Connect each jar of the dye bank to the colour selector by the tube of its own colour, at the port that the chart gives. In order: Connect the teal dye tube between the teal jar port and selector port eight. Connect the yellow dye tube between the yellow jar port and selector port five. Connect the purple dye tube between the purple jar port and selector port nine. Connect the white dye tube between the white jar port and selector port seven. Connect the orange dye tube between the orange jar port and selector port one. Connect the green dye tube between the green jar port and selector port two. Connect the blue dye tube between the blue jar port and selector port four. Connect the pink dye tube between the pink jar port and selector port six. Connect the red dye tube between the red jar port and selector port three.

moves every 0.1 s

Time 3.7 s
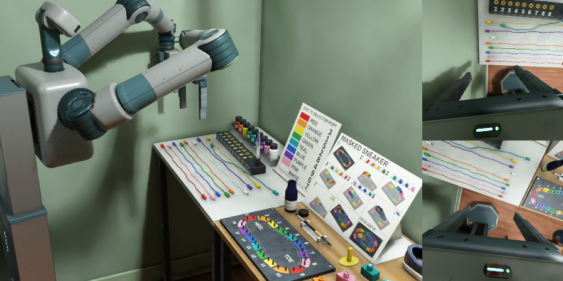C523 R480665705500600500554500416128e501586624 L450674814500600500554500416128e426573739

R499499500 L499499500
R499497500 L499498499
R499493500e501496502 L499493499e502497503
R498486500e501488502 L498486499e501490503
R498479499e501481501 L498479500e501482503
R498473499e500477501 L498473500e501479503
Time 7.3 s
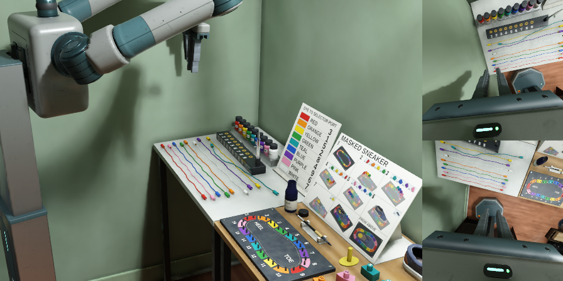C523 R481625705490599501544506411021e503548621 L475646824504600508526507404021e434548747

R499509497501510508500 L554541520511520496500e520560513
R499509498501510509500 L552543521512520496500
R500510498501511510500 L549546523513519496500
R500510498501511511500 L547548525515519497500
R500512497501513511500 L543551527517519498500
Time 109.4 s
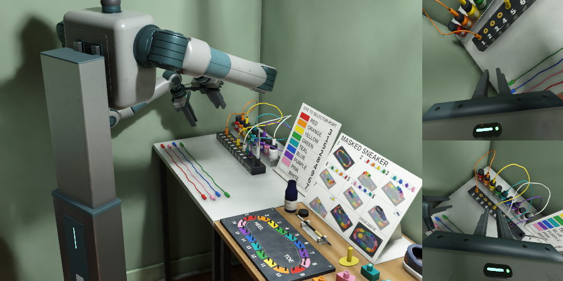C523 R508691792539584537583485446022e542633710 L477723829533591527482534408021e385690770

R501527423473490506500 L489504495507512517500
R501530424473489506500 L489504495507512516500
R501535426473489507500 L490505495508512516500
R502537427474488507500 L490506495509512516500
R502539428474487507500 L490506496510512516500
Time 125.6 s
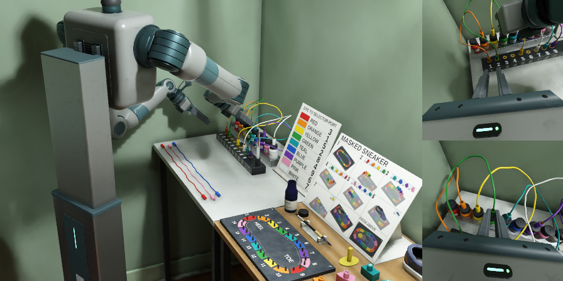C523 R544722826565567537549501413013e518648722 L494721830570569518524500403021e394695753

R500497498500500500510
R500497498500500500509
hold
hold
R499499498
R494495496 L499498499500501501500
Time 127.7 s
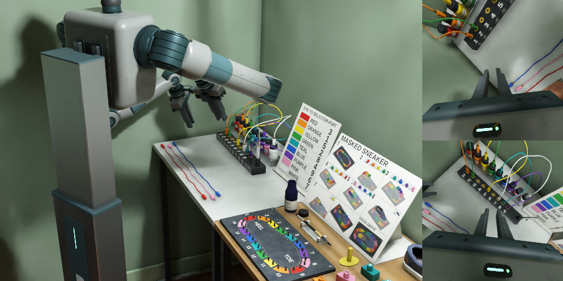C523 R509699775534591524580486442022e546640699 L473723826528592526470534411021e384690770

R494534429473484507500 L483508499511511516500
R494535431473484506500e509504480 L483508499511510515500
R493535433473485505500e505504486 L485508498512509514500
R494533434473485505500e503503490 L485509498513509514500
R493530437474484505500e504495497 L485509497513510515500
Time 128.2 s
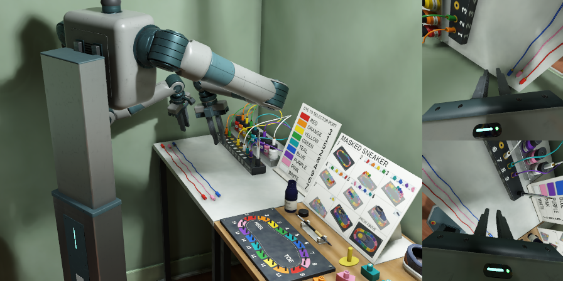C523 R506715744524597493593475471022e550642689 L466727825511591540448540424021e380689773

R495526440474483506500e504494499 L485508497513510516500
R496522443475483507500e501498499 L485506497511511518500
R495519444475483508500e500499502 L484505497509512520500
R496517446476483508500e499496507 L484503497507513522500
R496515449476483507500e496499509 L483502497505514525500
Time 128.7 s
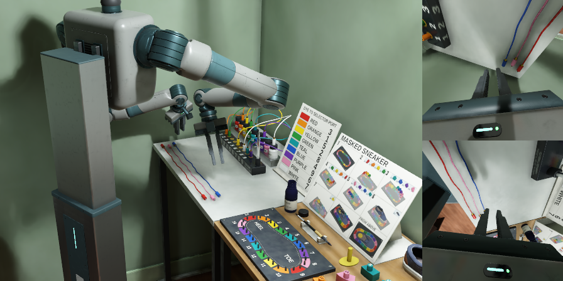C523 R504725719520591462598481506022e551641689 L459731824495584554425533442021e379687776

R496515453477484507500e493503510 L483504497503514526500
R496518457478485507500e490503515 L485507498502513525500
R497522465481487506500e488506515 L487513497501511522500
R498525474485489505500 L491516498501509517500
R498523485491493503500 L494516498501506511500
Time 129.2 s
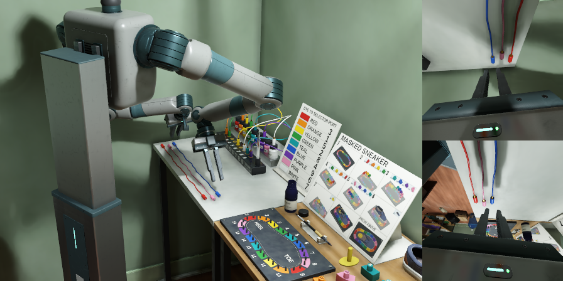C523 R503734701523577440595497532022e547643695 L453735824477577560409504459021e384684780

R499517492495496502500 L497513499501503506500
R499509497 L499507499
hold
hold
hold
hold
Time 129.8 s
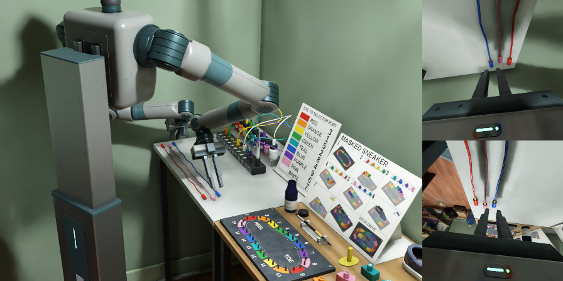C523 R503739699523575438594500535022e544646695 L453739823474575561408500461021e385685780

hold
R500499500
R499500501
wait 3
R500502499 L500503500
R501506500 L501507500
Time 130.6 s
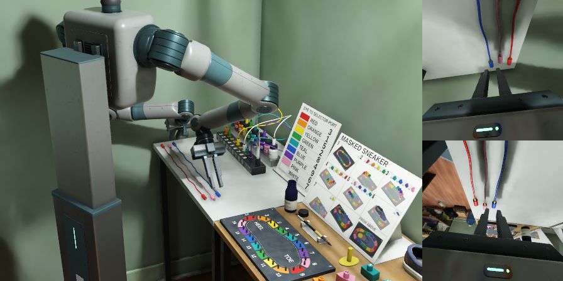C523 R503739700523575438594500535022e544646695 L453739824474575561408500461021e385685779

R501510500 L501511500
R500513500 L501513500
R500513499 L501512500
R499511499 L500511500
R499508499 L500507499
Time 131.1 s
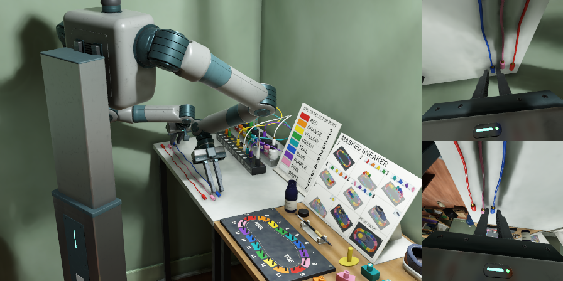C523 R503745700523574437594500535022e542649695 L453745824474575561408500461021e386685778

L499505499
hold
hold
hold
R500500499500500500479 L499499499500500500479
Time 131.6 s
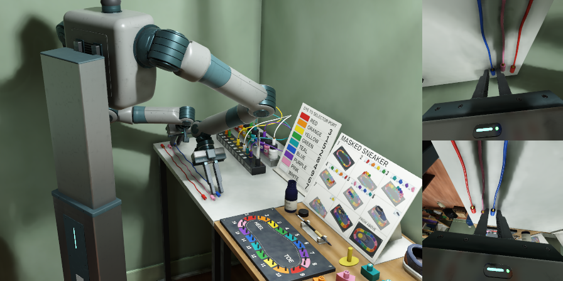C523 R503746700523575438594500535022e542650695 L453746824474575561408500461021e386686778

hold
hold
hold
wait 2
R499491502502501500500 L501491498500499498500
R499482505505502499500 L503482497499498495500
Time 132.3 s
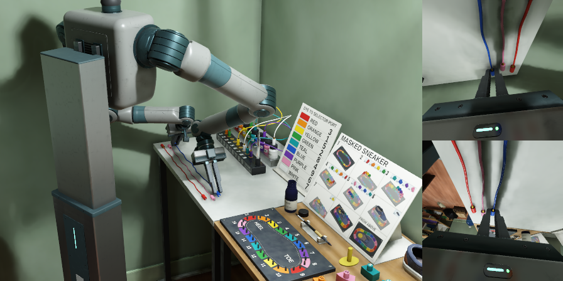C523 R503744701523575438594500535013e542650695 L454745824475575561408501461012e386686778

R501472513511506498500 L507472496496496487500
R502466519517510497500 L510468496494493480500
R505465525522513497500e528470482 L513469497492491475500
R506468526524513497500e527471479 L515472498491490473500
R508471528525514497500 L516474499491489472500
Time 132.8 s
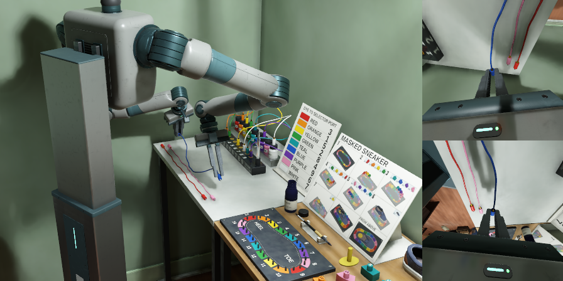C523 R505731710519590460598487517013e552639689 L459732822495586550418525449012e379686778

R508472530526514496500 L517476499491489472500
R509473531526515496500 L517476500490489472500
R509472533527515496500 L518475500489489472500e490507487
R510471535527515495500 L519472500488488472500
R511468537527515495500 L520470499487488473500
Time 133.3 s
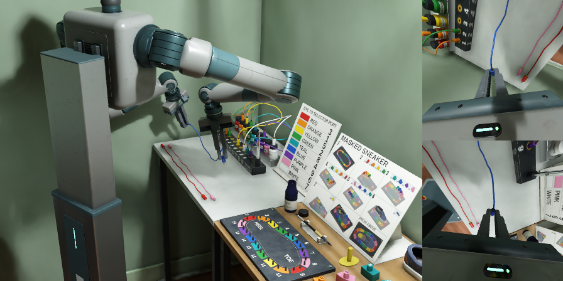C523 R510718725520598494597480487013e560632678 L467721822526589537445545430012e373688774

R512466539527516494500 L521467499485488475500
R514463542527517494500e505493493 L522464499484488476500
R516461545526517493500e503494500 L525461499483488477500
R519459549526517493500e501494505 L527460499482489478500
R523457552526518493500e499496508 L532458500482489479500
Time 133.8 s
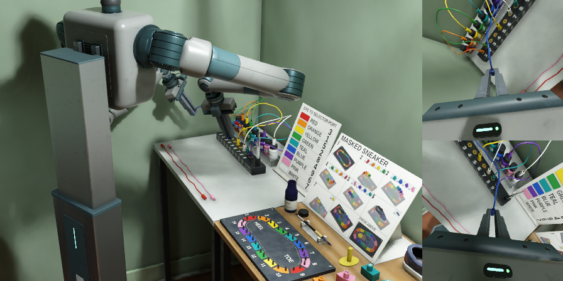C523 R517701745532591527587483454013e562629676 L479705822552583521475538411012e378690770

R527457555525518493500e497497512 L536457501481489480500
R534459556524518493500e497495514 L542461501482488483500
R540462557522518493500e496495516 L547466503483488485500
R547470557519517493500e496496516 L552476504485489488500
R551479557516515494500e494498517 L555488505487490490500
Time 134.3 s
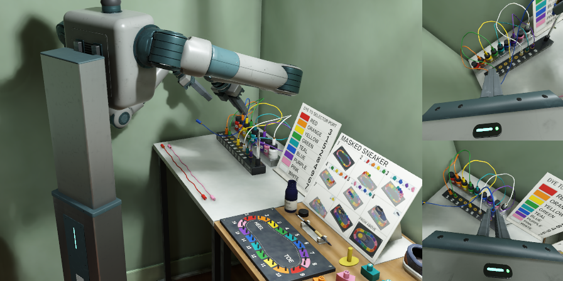C523 R534685771550575543569495428013e560626682 L499690824569572511499516401000e398688769

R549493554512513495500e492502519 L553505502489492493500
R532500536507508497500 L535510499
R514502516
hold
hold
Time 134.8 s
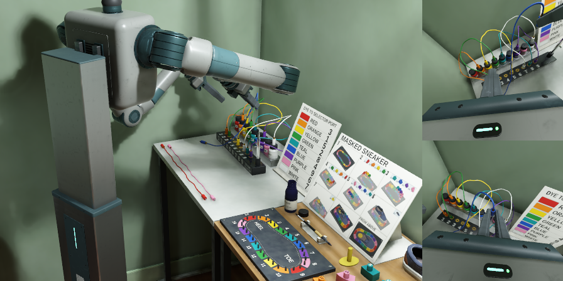C523 R545685783557570544562499422013e558627687 L511692824571570509505508400000e408686766

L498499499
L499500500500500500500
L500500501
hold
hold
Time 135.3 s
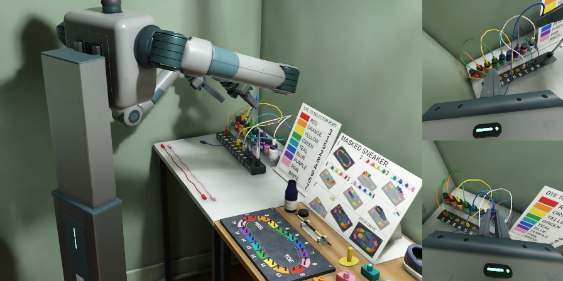C523 R545685783557570544562499422013e558627687 L511693824571570509505508400000e408686766

hold
hold
L497498499501501503523
L494498500502503506500
L489502501504506512500
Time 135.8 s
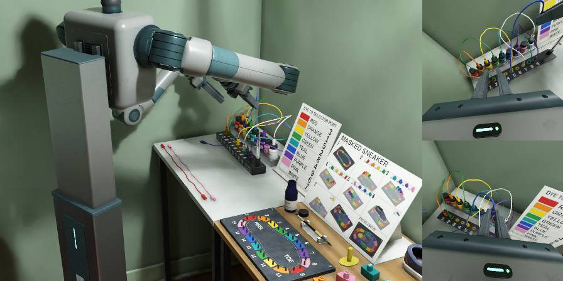C523 R545685783557570544562499422013e558627687 L510692824568573509502510400023e409685768

L484508501506508518500
L482516502508510522500
L480523503508511524500
L481529503508512525500
L481532504508512526500
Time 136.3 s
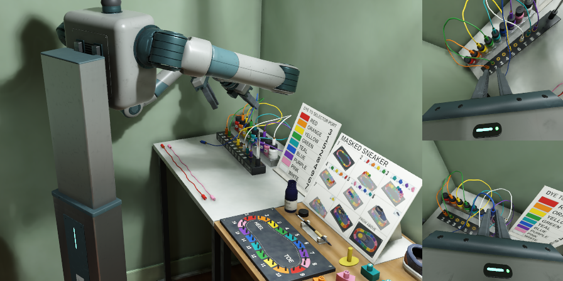C523 R545685783557570544562499422013e558627687 L502702826541591510481519404023e409679779

L483536503508512526500
L483537503509511525500
L484535502509512525500
L484533502509512525500
L485528503508512525500
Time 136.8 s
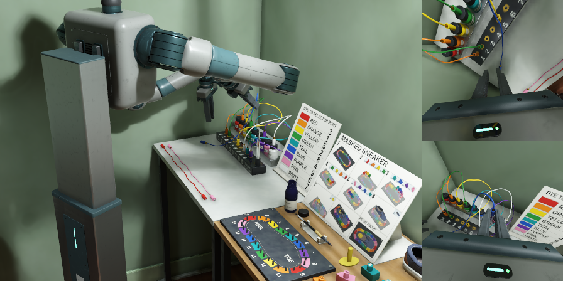C523 R545685783557570544562499422013e558627687 L495718827505598518456519412023e414673785

L486525502508511525500
L486521502508511525500
L486518502509511525500
L487518502509512524500
L488519502508511523500
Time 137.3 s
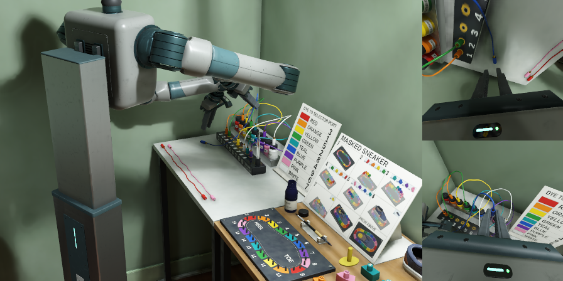C523 R545685783557570544562499422013e558627687 L490729828472590533436508424023e424667785

L490523502507509519500
L492526501505507515500
L495523500503505510500
L497517499502503505500
L498509499
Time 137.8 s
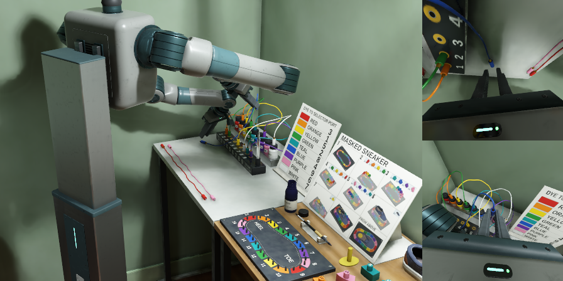C523 R545685783557570544562499422013e558627687 L487738829459581541429500430023e434664779

hold
hold
hold
hold
hold
L499503500
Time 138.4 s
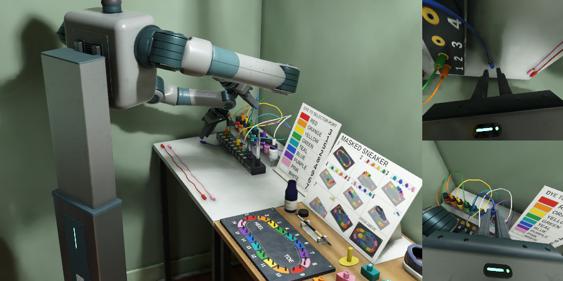C523 R545685783557570544562499422013e558627687 L487739829459581541429500430023e434664779

L499506501
L499510501
L499512500
L499513499
L499511499
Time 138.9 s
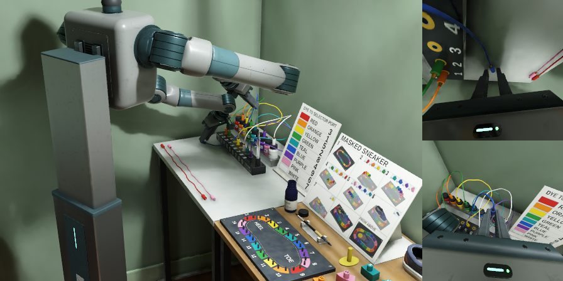C523 R545685783557570544562499422013e558627687 L488744829459581541429500430023e437663777

L499507499
L498504500
hold
hold
hold
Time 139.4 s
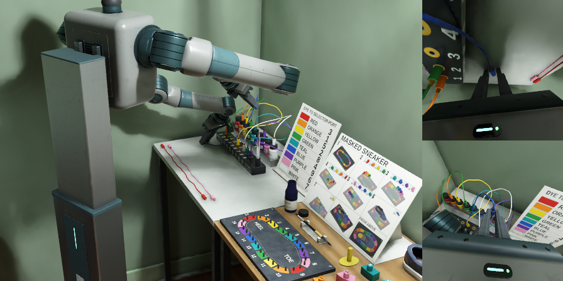C523 R545685783557570544562499422013e558627687 L488747829459581541429500430023e438663776

L499498499500500500477
hold
hold
L498499500
hold
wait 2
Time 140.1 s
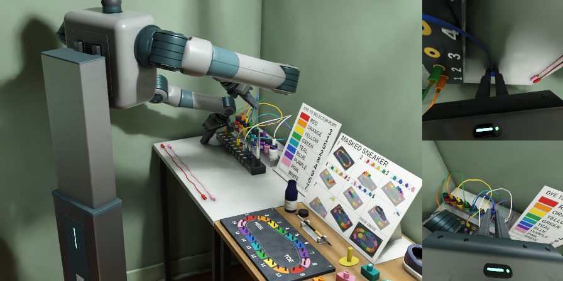C523 R545685783557570544562499422013e558627687 L488747829459581541429500430012e439663776

hold
hold
L497498499
hold
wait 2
R499498500 L499490498499499498500
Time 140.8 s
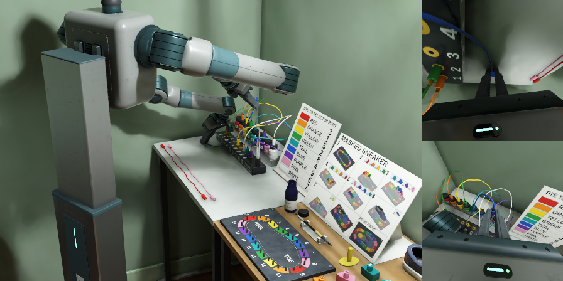C523 R545685783557570544562499422013e558627687 L487746829459581541429500430012e438663776

R500497500 L500481496498498495500
R501496501500501500500 L500472495496495489500
R501494501501502499500 L500468494495492483500
R501494502501502499500 L501466495493489478500
R501493502501502499500 L501467495492488474500
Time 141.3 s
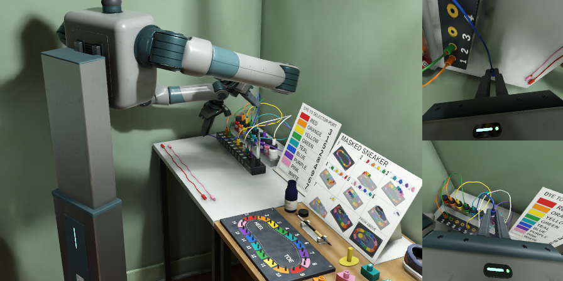C523 R546683784558569543561499421013e558627687 L489734827476592532438511423012e424669782

R503494502501502499500 L501469496491487473500
R503494501501502499500 L501470496491487472500
R503495501501502499500 L502469496491486472500
R503494502501502499500 L502468496491486472500
R504495502501502499500 L503465496491486472500e474517489
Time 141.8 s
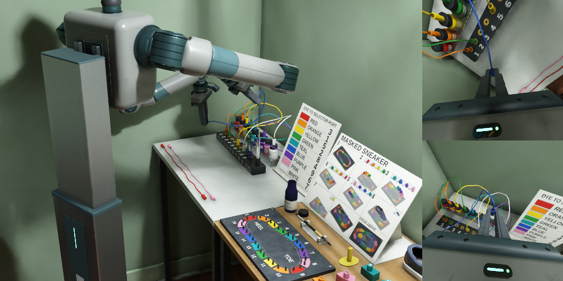C523 R548681785560568542558499419013e558626688 L490720825512598518462521410012e406677783

R504495502501502499500 L503462495491487472500e478517485
R504495501500502499500 L505458495491487472500
R504495501500502500500 L507455495491487472500
R504495502501502500500 L512453496491487472500
R505496503501502500500 L517453497490487472500
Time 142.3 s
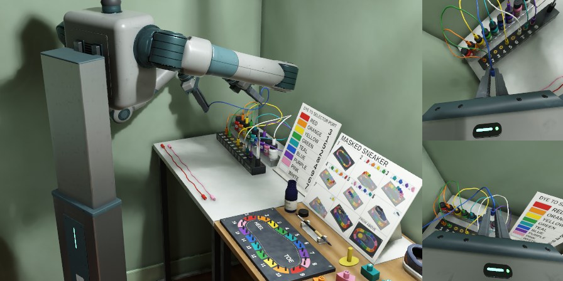C523 R550679786562567541556500417013e558625689 L493701824550586511490518402012e398685776

R506497504501502500500 L528456499490487472500
R507499505501502500500 L540463502490487472500
R506509510500502500500 L551486502492488475500e528506469
R505521516 L557513499493490480500e528507465
R502535522500501499500e484516519 L550540492495493486500e520509463
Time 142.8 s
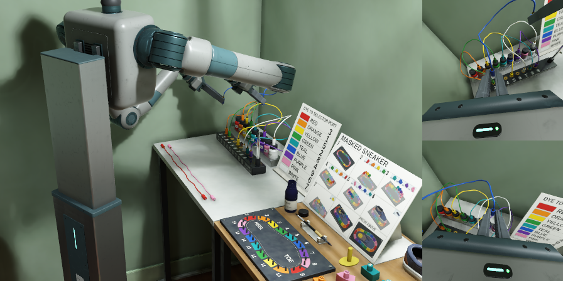C523 R553684791563567539553500415013e556627692 L513694824576564511512503401012e406688764

R500544526e480521521 L538557485497496490500e509510465
R496551527e476526522 L524566480499498494500e501510467
R494555525501500500500e472529521 L515569477e498509472
R494554521501500500500e473529519 L509562479500500499500e498506479
R495549516e475526515 L506551482
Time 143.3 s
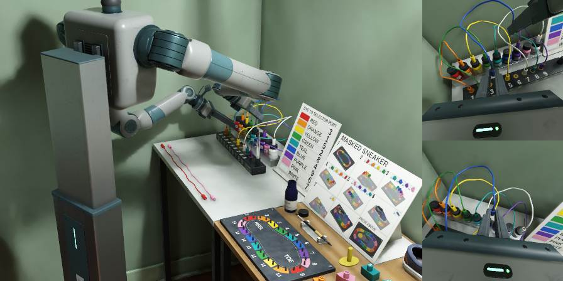C523 R552707802564567538552500415013e546638701 L523722816581558512514500401012e407692751

R496537510e481519511 L504536487
R497524505 L502522492
R498513502 L500511496
hold
hold
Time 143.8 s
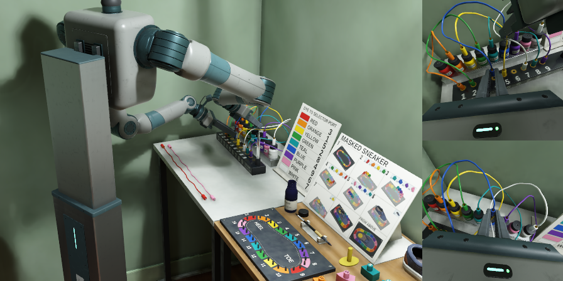C523 R552716804564566539552500415013e540643704 L524730814580558511514500401012e407693748

hold
L499499499
hold
hold
L500499499
hold
L500499499
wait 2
R499498501
R499498503 L499499499500500499500
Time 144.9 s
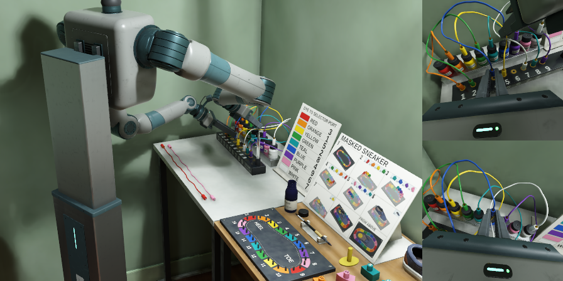C523 R552716804564567539552500415013e540643704 L525730813580558511514500401012e407693748

R499498505
R500499506
R500500504
R500501502
hold
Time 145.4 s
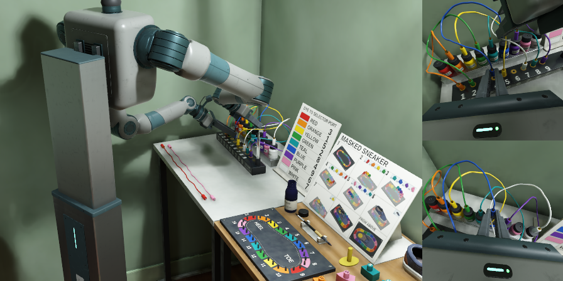C523 R552717807564567539552500415013e539644706 L524730813581558511514500401012e407693748

hold
hold
R499499500
hold
R499501499 L500500499
R499503499 L500502499
